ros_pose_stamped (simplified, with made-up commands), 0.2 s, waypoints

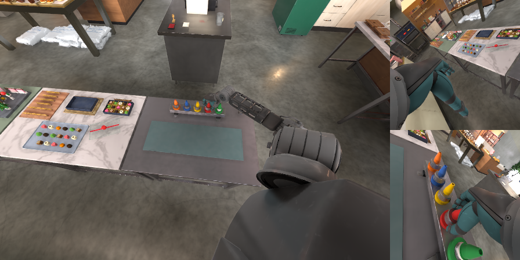R 402 -606 83, -1 0 -100, 95 -30 -1, 49, tips 15 15 124, 23 79 125, 6 79 125, -10 40 65. L 553 292 437, 0 0 -100, -100 0 0, 96, tips 15 12 123, 21 -106 124, 4 -106 125, -13 -107 122. Base. Head -60 62. Camera 192 -56 818, 24 -41 -88, -86 -50 0
right_pose: {position: {x: 0.4023, y: -0.6064, z: 0.0829}, orientation: {x: -0.808, y: -0.590, z: 0.006, w: 0.002}}
right_gripper: {position: 0.0485}
right_thumb: {thumb_x: 0.0154, thumb_y: 0.0150, thumb_z: 0.1244}
right_index: {index_x: 0.0233, index_y: 0.0787, index_z: 0.1254}
right_middle: {middle_x: 0.0059, middle_y: 0.0785, middle_z: 0.1254}
right_ring: {ring_x: -0.0098, ring_y: 0.0405, ring_z: 0.0655}
left_pose: {position: {x: 0.5527, y: 0.2921, z: 0.4372}, orientation: {x: 0.707, y: -0.707, z: 0.001, w: 0.001}}
left_gripper: {position: 0.0960}
left_thumb: {thumb_x: 0.0151, thumb_y: 0.0120, thumb_z: 0.1231}
left_index: {index_x: 0.0211, index_y: -0.1057, index_z: 0.1242}
left_middle: {middle_x: 0.0040, middle_y: -0.1062, middle_z: 0.1253}
left_ring: {ring_x: -0.0125, ring_y: -0.1069, ring_z: 0.1215}
base: {forward: 0.0000, left: 0.0000, turn_left: 0.000}
head: {pan: -1.042, tilt: 1.080}

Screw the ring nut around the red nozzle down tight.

right_pose: {position: {x: 0.4030, y: -0.6078, z: 0.0838}, orientation: {x: -0.688, y: -0.725, z: 0.002, w: 0.002}}
right_gripper: {position: 0.0484}
right_thumb: {thumb_x: 0.0154, thumb_y: 0.0148, thumb_z: 0.1244}
right_middle: {middle_x: 0.0059, middle_y: 0.0788, middle_z: 0.1254}
right_ring: {ring_x: -0.0099, ring_y: 0.0407, ring_z: 0.0647}
left_pose: {position: {x: 0.5528, y: 0.2924, z: 0.4373}, orientation: {x: 0.707, y: -0.707, z: 0.000, w: 0.000}}
base: {forward: 0.0000, left: -0.0001, turn_left: 0.000}
head: {pan: -1.041, tilt: 1.080}
